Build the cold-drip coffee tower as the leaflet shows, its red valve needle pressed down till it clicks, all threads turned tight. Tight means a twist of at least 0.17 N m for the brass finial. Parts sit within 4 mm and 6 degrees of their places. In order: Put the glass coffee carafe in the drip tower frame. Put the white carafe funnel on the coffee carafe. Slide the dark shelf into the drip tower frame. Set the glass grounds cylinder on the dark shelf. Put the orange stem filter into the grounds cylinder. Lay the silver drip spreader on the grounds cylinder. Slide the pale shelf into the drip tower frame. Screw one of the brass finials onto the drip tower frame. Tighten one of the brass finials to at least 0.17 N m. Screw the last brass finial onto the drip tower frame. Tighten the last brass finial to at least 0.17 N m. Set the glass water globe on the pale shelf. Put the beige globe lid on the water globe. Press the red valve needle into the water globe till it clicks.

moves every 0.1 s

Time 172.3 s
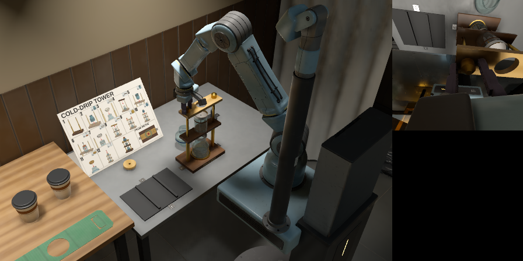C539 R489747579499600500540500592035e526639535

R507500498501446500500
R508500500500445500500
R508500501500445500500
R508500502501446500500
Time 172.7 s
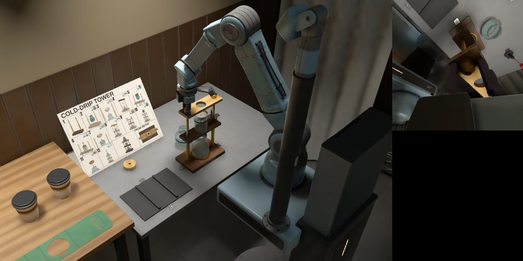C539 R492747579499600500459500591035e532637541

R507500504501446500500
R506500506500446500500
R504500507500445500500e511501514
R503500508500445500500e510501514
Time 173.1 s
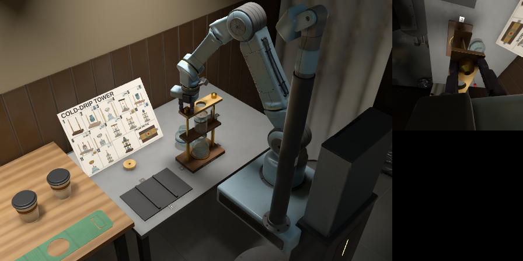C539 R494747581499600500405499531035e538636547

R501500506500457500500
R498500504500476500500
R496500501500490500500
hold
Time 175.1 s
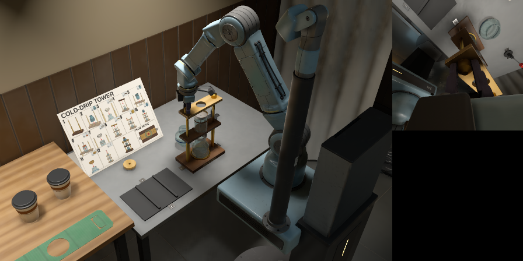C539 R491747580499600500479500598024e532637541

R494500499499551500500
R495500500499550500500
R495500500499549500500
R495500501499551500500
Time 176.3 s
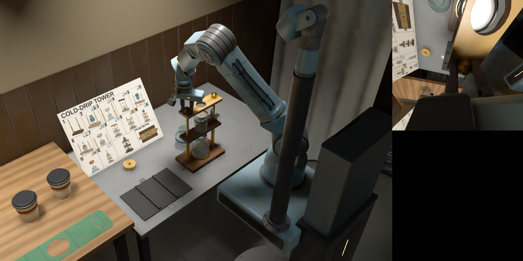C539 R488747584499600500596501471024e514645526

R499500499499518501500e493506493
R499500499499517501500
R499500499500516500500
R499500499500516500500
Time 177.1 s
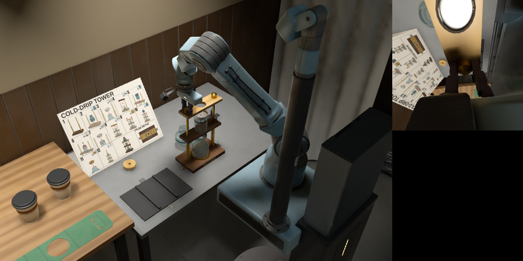C539 R489748585499600500567501425024e509649522

R499500499500517500500
R499500499499520500500
R500500500499532501500
R502500500499544501500
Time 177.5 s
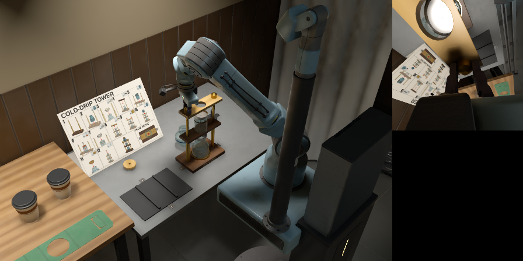C539 R490748586499600500531500405024e505652519

R502500499499550500500
R502500498499547500500
R501500498499534501500
R499500498500523501500e490512492
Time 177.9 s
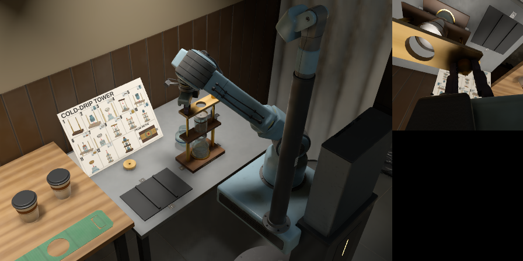C539 R492748586499600500472500404024e499659514

R499500498500518501500
R499500498499517501500
R499500498499516500500
R499500498499516500500
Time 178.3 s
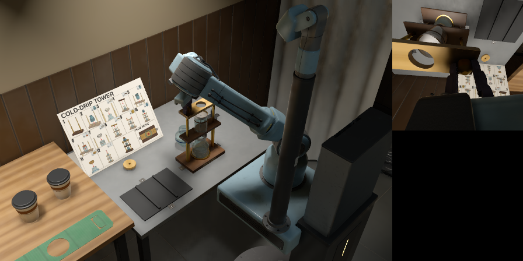C539 R493748585500600500449500414024e496663512

R499500498500519501500
R499500498500521501500
R499500497499522500500
R499500497499522500500
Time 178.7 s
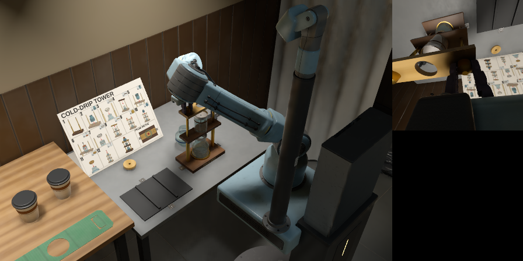C539 R493748585500600500424500435024e493667509

R499500497499521501500
R499500497500520501500
R498500498500516501500
R498500498499510501500
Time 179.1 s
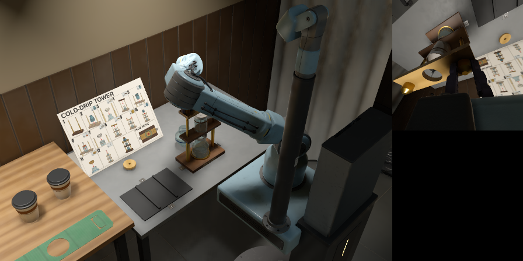C539 R494748584500600500410500456024e490671507

R498500498499508501500
R499500500500498500500
hold
hold
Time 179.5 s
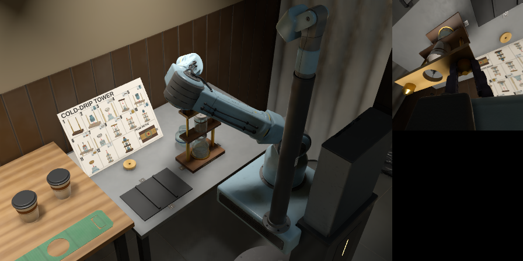C539 R494748584500600500410500457024e490672507

hold
hold
R499500499500505500500
R498500498500509500500
R498500498500507500500
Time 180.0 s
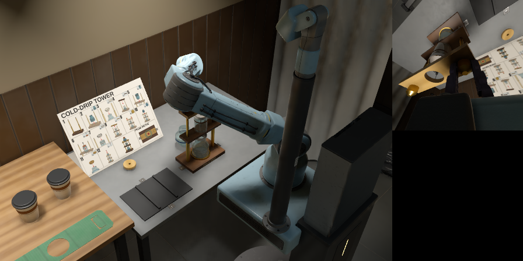C539 R494748584500600500407500462024e489673506

R498500499
hold
hold
R500500500500500500500
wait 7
R500500500500500500514
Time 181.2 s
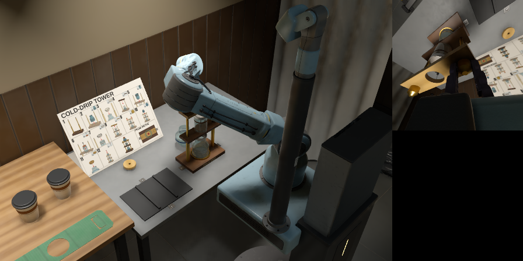C539 R494748584500600501407500464024e489673506

hold
hold
hold
hold
hold
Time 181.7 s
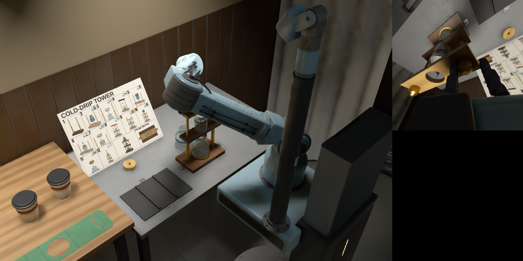C539 R494748584500600501407500464038e489673506

R501494500499501500530
R501486502
R499478508
R495475516500499500500
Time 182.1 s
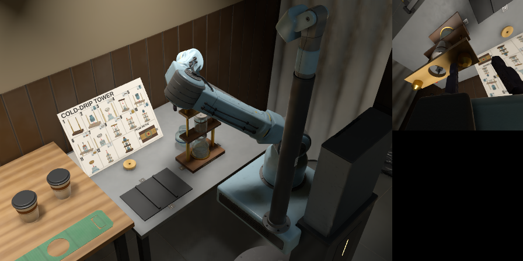C539 R494742585500600500406500465065e491670507

R490481527501495499500
R487491534501489498500
R486508532502478497500
R487523525503470495500
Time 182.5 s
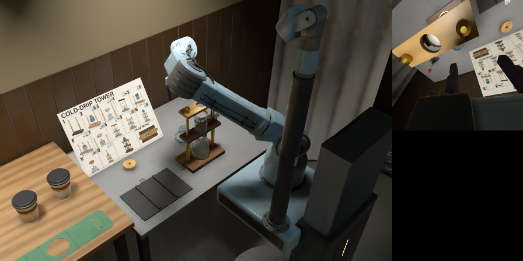C539 R489738598502600502414503449068e492669518

R488530521503466494500
R488532522502465493500
R489530522501466493500
R489530520501466493500
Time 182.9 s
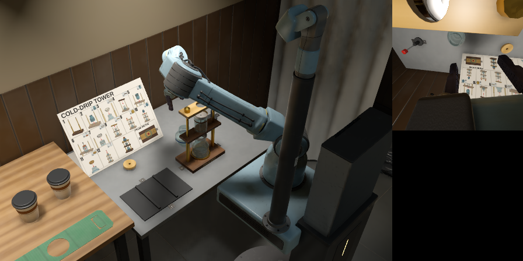C539 R484752608510599508451512414068e489676527

R490532518500466492500
R493533515500467491500
R494535511499467491500
R495536508498467491500
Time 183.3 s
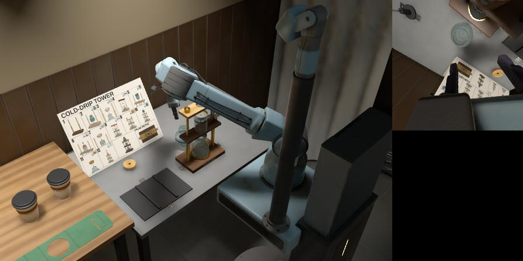C539 R480766614517597514502514401068e486683534

R497537508498467490500
R497537508497467489500
R497536508497469489500
R497534508497472490500
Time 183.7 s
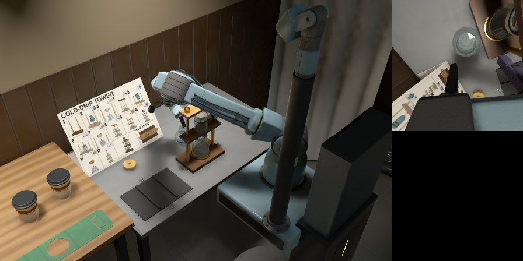C539 R479782618524595520550506414068e484692540

R499528506497481493500
R502519504499491497500
R502510502500497499500
hold
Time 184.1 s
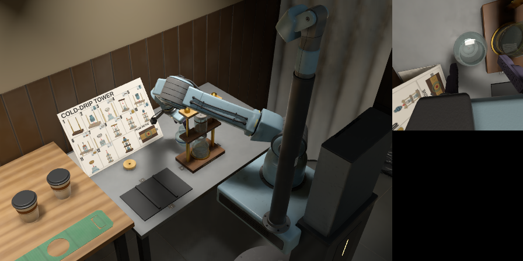C539 R479791620527594523566500425068e483698543

hold
hold
hold
hold
R502504502
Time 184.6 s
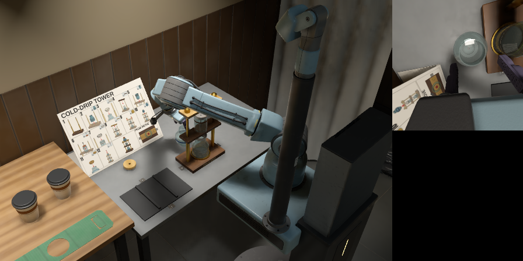C539 R479791620527594523566500425068e483699543

R504510503e498510503
R506515504
R506517504501500500500
R506514503
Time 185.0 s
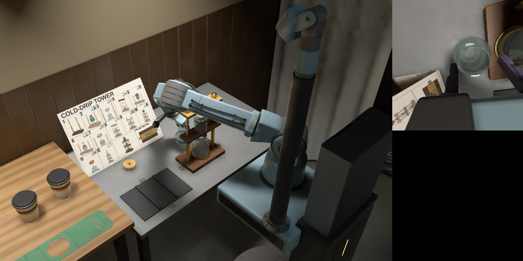C539 R481798622527593524566500424068e482703545

R505510500
hold
R501501500
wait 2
R500500500500500500460
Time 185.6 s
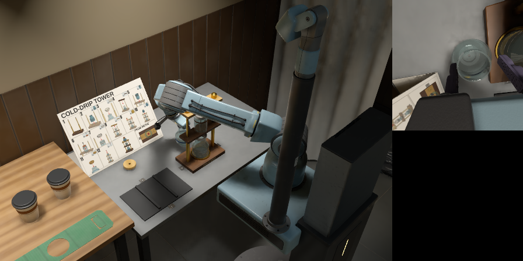C539 R482799622527593524566500424068e482704545

R500500500500500500460
R500500500500500500460
R500500500500500500460
R500500500500500500490
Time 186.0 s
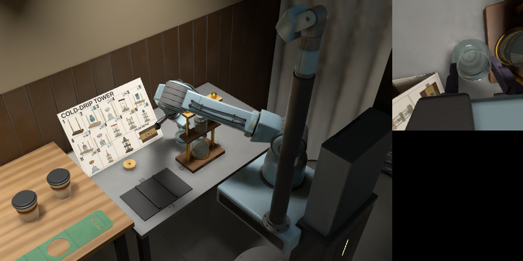C539 R482799622527593524566500424053e482704545

R500500500500500500490
R499496500500500500490
R498488499
R492480493
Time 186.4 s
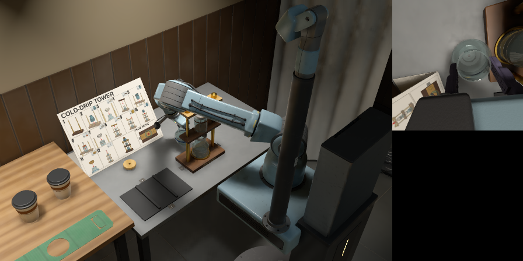C539 R482797621527593524566500424052e483703545

R481474484
R479467483499495500500
R486457491497486501500
R496450500496480502500
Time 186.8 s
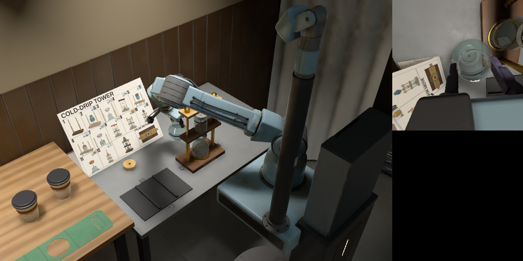C539 R475783616524594524573500431052e484692538

R502446505495477502500
R504444507496476501500
R505445509497475501500
R505446508497475502500
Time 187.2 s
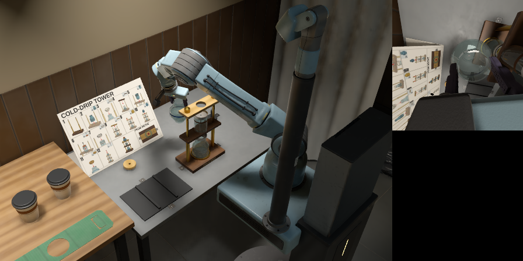C539 R476762618514596525591498458052e496669541

R506445507498475502500
R508446500500474502500
R511449489500473502500
R515454479501473501500
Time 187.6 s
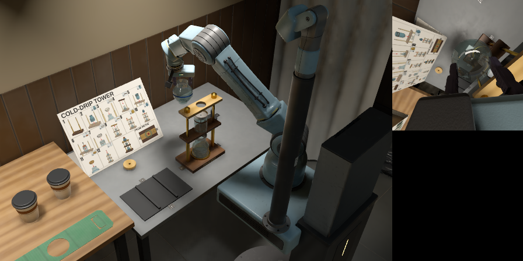C539 R480736618499597526600501501052e513650541

R518458470502473501500
R520464463502473502500
R523469460503473501500
R527483462504474501500
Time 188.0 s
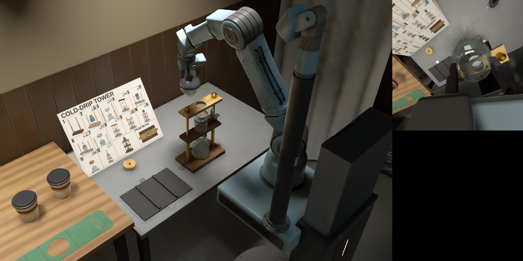C539 R488720603486595527591502541052e536633531

R529501464505475501500
R525513474504481501500
R515517486502489500500
R505513496
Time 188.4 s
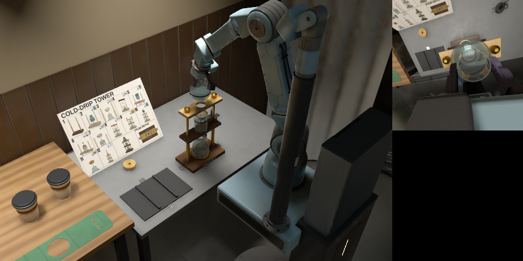C539 R498723592477593527576500565052e551627527

R501506499
R500501500500500500500
hold
hold
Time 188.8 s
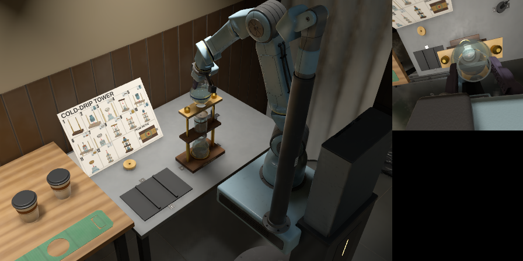C539 R499725591477593527575500566052e550627528

hold
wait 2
R501500500
R501502500500500501500
R501503500
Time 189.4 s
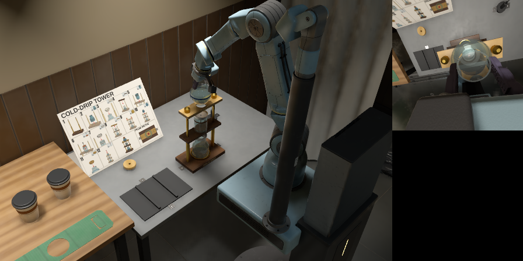C539 R499726591476593527575500566052e550627528

R501504500
R501505500
R500506500
R500505500
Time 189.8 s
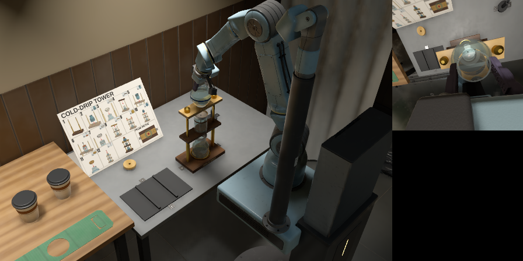C539 R499728591476593527575501566052e549628529

R500505500
R500505500
R500504500
hold
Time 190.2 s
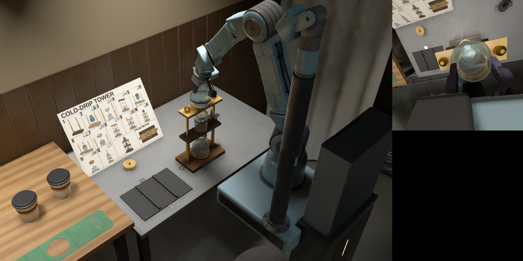C539 R499730591476593527575501566052e548628530

hold
R500500500
hold
hold
R500501500500500500515
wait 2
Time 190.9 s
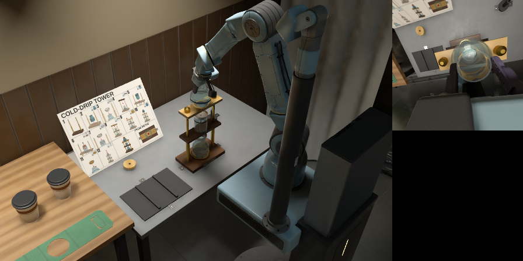C539 R499730591476593527575501566056e548628530

hold
hold
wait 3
R500494497500500500504
R501487493
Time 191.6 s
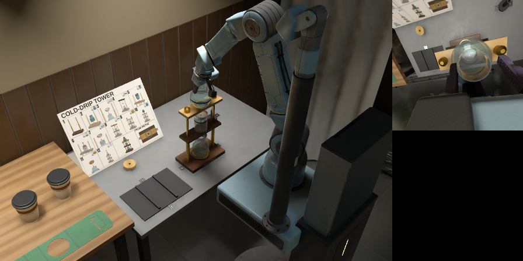C539 R499730591476593527575500566068e548628529

R507480487
R511477482500501500500
R503479477
R488485476
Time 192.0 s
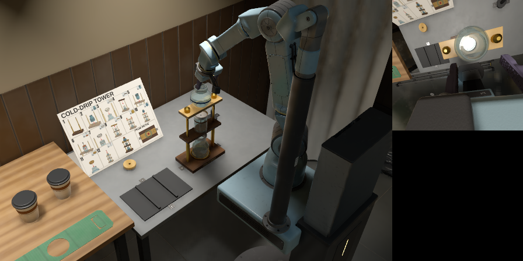C539 R502722585476593527576501565072e559624523

R468495484
R453503491499501499500
R447507495e453512498
R446509495500501500500
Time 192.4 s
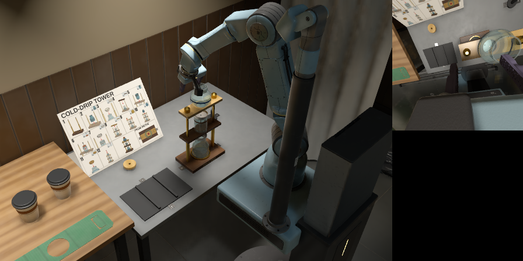C539 R484721579477594526576500565072e547627521

R450514495500501500500
R452521496
R457530496500501500500
R463537496
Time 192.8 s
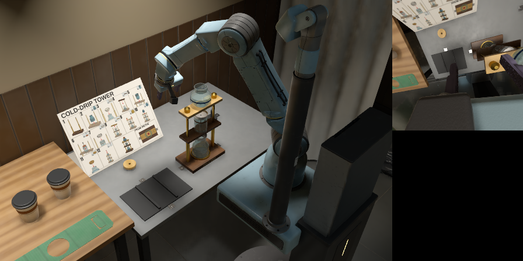C539 R463729577478594527577500563072e527636521

R470543498500501501500
R474546499499501500500
R477547499
R477548498500501500500
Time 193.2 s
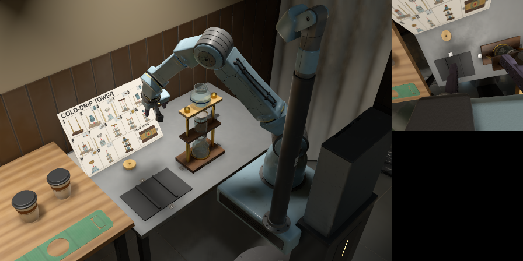C539 R451749576479594526578500562072e510648524

R477547498
R477547498500501500500
R477549498500501500500
R477548498500501500500
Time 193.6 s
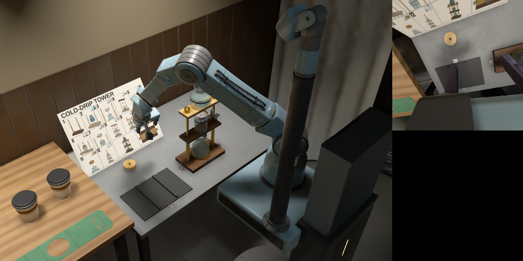C539 R440770575480594527579500561072e496664526

R477547498500501500500
R476547498500501501500
R476548497500501501500
R477548498500501500500
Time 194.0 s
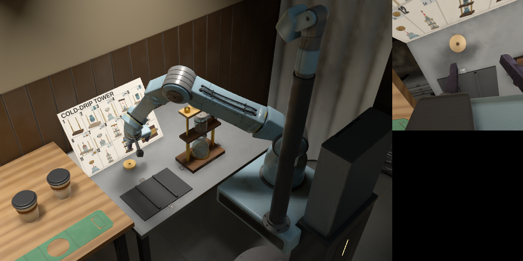C539 R431788574480594527580500560072e485683528

R478546498
R479543499500501500500
R485533500
R492522502
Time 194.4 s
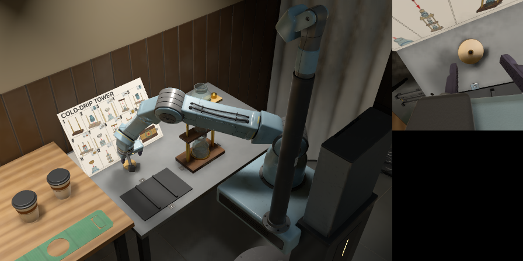C539 R422809573481594527581500558072e478703528

R497509502
hold
hold
hold
hold
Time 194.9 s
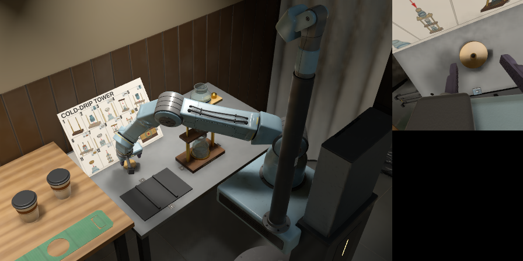C539 R421811574481594527581500559072e478705528

R499504501
R498509502
R498514504
R497515504
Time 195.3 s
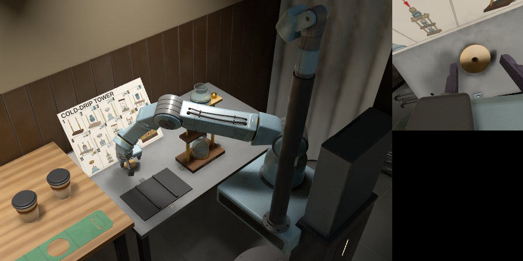C539 R420815575481594527581500559072e478709529

R499513504
R501508504
hold
R501501501
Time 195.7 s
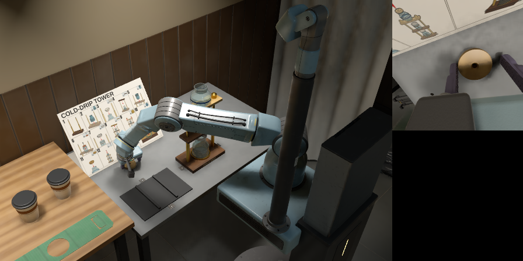C539 R420819576481594527581500559072e477713531

hold
hold
R500500500500500500460
R500500500500500500460
R500500500500500500460
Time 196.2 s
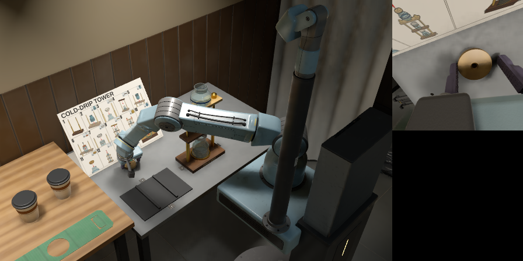C539 R420819576480594527581500559067e477712531

R500500500500500500460
R500500500500500500490
R500500500500500500490
R500499500500500500490
